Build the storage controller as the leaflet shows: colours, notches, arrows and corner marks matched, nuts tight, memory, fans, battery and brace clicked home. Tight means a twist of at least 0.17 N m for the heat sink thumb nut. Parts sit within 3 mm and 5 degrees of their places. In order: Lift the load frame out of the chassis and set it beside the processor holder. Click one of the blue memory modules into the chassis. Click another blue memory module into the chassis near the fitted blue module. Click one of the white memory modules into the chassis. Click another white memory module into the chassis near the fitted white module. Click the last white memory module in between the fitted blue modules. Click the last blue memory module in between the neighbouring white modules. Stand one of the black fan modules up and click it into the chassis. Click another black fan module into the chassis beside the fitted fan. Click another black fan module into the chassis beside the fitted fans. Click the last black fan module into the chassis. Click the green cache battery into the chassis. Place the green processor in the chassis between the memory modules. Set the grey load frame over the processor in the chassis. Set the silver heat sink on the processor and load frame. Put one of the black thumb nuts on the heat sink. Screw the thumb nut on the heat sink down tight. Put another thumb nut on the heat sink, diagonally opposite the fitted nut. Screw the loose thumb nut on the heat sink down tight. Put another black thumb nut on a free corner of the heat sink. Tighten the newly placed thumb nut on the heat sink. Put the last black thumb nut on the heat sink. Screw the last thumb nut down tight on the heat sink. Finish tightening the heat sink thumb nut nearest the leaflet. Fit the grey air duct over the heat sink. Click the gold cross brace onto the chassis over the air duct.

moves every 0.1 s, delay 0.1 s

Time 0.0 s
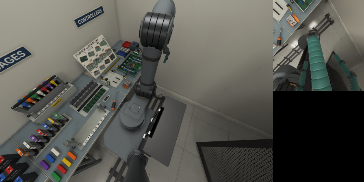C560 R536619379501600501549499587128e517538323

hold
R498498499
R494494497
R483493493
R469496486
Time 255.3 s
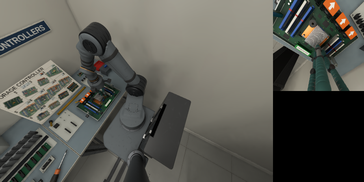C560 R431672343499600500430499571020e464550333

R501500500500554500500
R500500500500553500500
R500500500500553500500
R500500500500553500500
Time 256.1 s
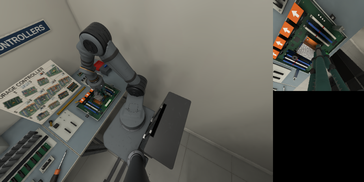C560 R431672343499600500575500566020e464550333

R500500499500553500500
R500500499500553500500
R500499499500553500500
R500499499500552500500
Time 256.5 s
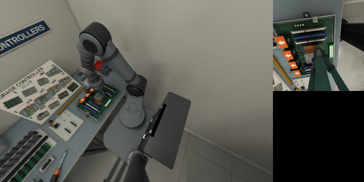C560 R431672343499600500600501501020e464550333

R500499499500552500500
R499499500500553500500e502502500
R499499500500553500500
R499499500500553500500
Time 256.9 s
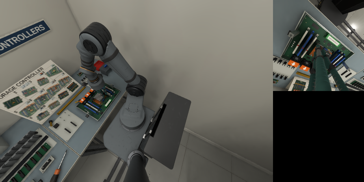C560 R432672343499600500570501429020e465550333

R499499500500550500500
R499499500500530500500
R499499500500510500500
hold
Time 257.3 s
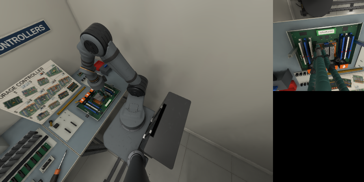C560 R431672343499600500510500400020e465550333

hold
R500499500500477500510
R500499500500454500509
R499499500500447500500
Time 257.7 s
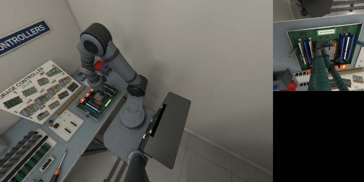C560 R431672343499600500532501405022e465550333

R500500500500447500500
R501501500500447500500
R501501500500447500500e502502500
R500500500500447500500
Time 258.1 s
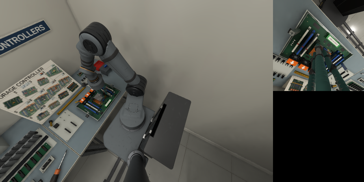C560 R431672343499600500591501458029e465550333

R500500500499446500500
R500500500499447500500
R500500500500447500500
R500500500500447500500
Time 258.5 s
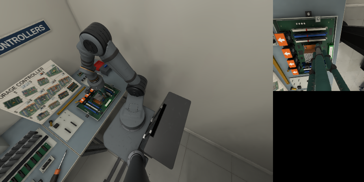C560 R431672343499600500593501537029e465550333

R500500500500447500500
R500500500500447500500
R500500500500447500500
R500500500500447500500
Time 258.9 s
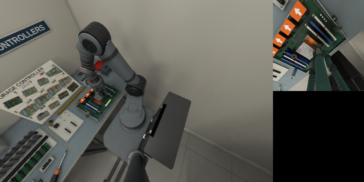C560 R431672343499600500537500593029e464549333

R500500500500446500500
R500500500500447500500e501503500
R500500500500447500500
R501500500500447500500
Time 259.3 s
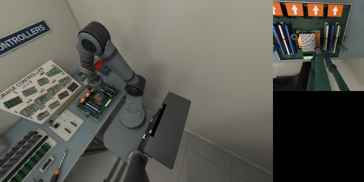C560 R431672343499600500467500594029e464550333

R500500500500447500500
R499500500500447500500
R500500500500447500500
R501500500500447500500
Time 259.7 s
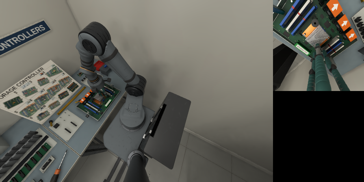C560 R431672343499600500409499541029e464549333

R500500500500455500483
R499500500500492500500
R500500500500532500500e502503500
R500500500500550500500
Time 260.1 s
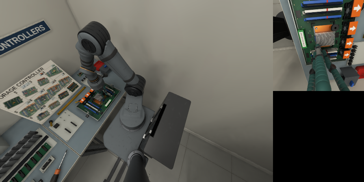C560 R431672343499600500400499491023e463549333

R500500500500553500500
R500500500500553500500
R500500500500553500500
R500500500500554500500
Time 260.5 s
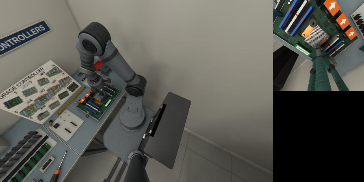C560 R431672343499600500422499563020e464550333

R500500499500553500500
R500499499500553500500
R500499500500553500500e502503500
R500499500500553500500
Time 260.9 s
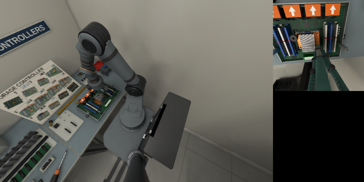C560 R431672343499600500502500600020e464550333

R500499500500554500500
R500499500500553500500
R500499500500553500500
R500499500500553500500
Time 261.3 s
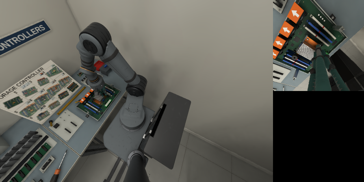C560 R432672343499600500567500574020e464550333

R500499500500552500500
R500499500500553500500
R500499500500553500500e502503500
R500499500500553500500
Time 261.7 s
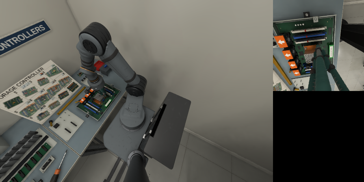C560 R432672343499600500600501502020e464550333

R500499500500553500500
R500499500500553500500
R500499500500553500500
R500499500500553500500
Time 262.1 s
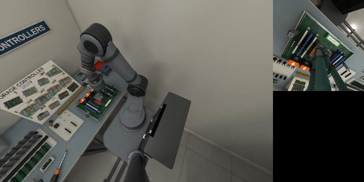C560 R432672343499600500571501429020e465550333

R500499500500549500500
R500499500500531500500
hold
hold
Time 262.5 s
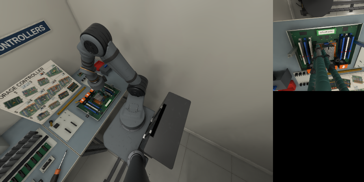C560 R431672343499600500512500401020e465550333

R500499500500500500500
hold
R500499500500496500510
R500499500500478500509
R500499500500458500500
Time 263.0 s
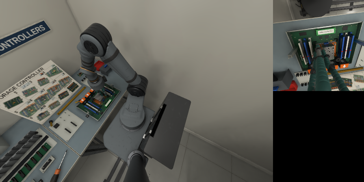C560 R431672343499600500518500402021e465550333

R500500500500449500500e501503500
R500500500500446500500
R501500500500446500500
R500500500500447500500
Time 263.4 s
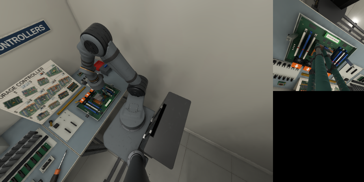C560 R431672343499600500581501442029e465550333

R500500500500447500500
R500500500500448500500
R500500500500448500500
R500500500500447500500
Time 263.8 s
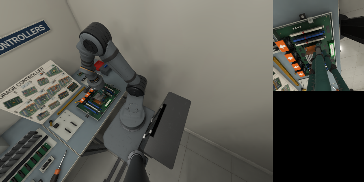C560 R431672343499600500600501508029e464550333

R500500500500446500500
R500500500500447500500
R500500500500447500500
R500500500500447500500
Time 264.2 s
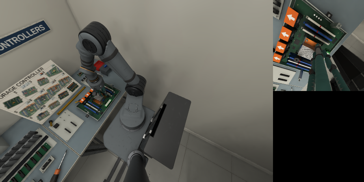C560 R431672343499600500554500584029e464549333

R500500500500447500500e502502500
R500500500500447500500
R501500500500447500500
R500500500500448500500
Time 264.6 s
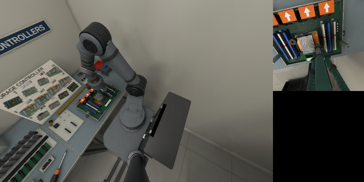C560 R431672343499600500486500599029e464550333

R500500500500447500500
R500500500500447500500
R500500500500447500500
R500500500500447500500
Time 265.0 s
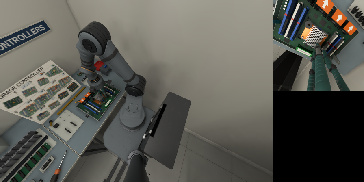C560 R431672343499600500414499551029e464549333

R500500500500447500500
R500500500500454500483
R500500500500491500500
R500500500501532500500e504502498
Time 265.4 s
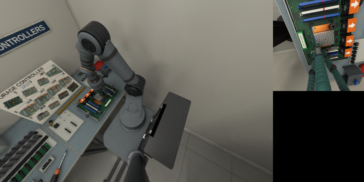C560 R431672343499600500401499486028e463549333

R500500500501550500500
R500500500500554500500
R500500500499553500500
R500500500500554500500
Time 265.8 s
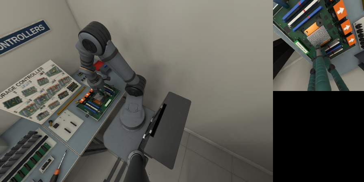C560 R431671343499600500417499555020e464549333

R500500499500554500500
R500500499500553500500
R500500499500552500500
R500500499500553500500
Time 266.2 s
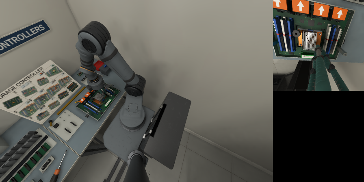C560 R431671343499600500483499598020e464549333

R500499500500554500500e503502500
R500499500500553500500
R500499500500552500500
R500499500500553500500
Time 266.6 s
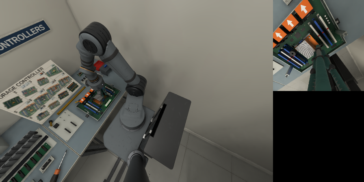C560 R431672343499600500551500586020e464550333

R500499500500553500500
R500499500500553500500
R500499500500552500500
R500499500500553500500
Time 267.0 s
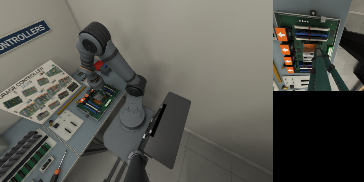C560 R431672343499600500598501522020e464549333

R500499500500553500500e502503500
R500499500500554500500
R500499500500553500500
R500499500500553500500
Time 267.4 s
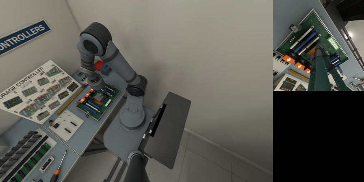C560 R431672343499600500583501445020e465550333

R500499500500553500500
R500499500500549500500
R500499500500530500500
R500499500500511500500
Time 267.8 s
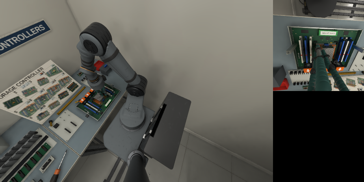C560 R431672343499600500519500402020e465550333

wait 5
R500498500
hold
hold
R500498500500477500510
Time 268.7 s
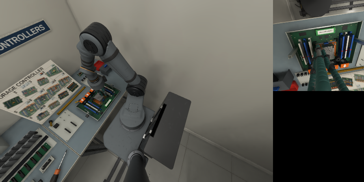C560 R431672342499600500510500400020e465550333

R500498500500455500500e501501500
R500499500500448500500
R501500500500447500500
R501500500500446500500
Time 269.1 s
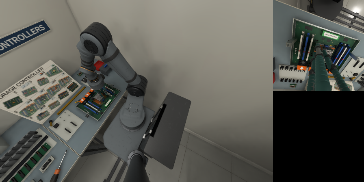C560 R431671343499600500567501426030e465550333

R500500500500447500500
R500500500500448500500
R500500500500448500500
R500500500500447500500
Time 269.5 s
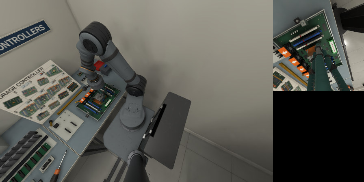C560 R431671343499600500599501488030e464549333

R500500500500447500500
R500500500500447500500
R500500500500447500500e501502500
R500500500500447500500
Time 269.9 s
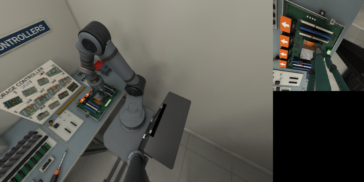C560 R431671343499600500577501563030e464549333

R501500500500447500500
R500500500500447500500
R499500500500447500500
R500500500500447500500
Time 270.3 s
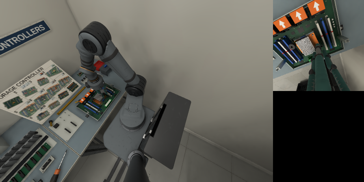C560 R431671343499600500507500600030e464549333

R501500500500447500500
R500500500500447500500
R499500500500447500500
R500500500500447500500e502502500
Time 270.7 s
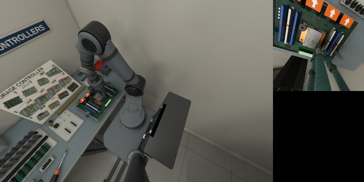C560 R431671343499600500433499574030e464549333

R500500500500447500500
R501500500500447500500
R500500500500454500482
R499500500500492500500
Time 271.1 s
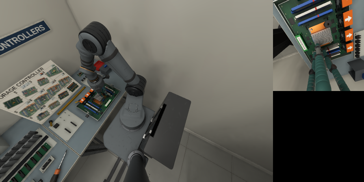C560 R431671343499600500400499502030e464549333

R500500500500532500500
R501500500500550500500
R500500500500554499500
R500500500500553499500
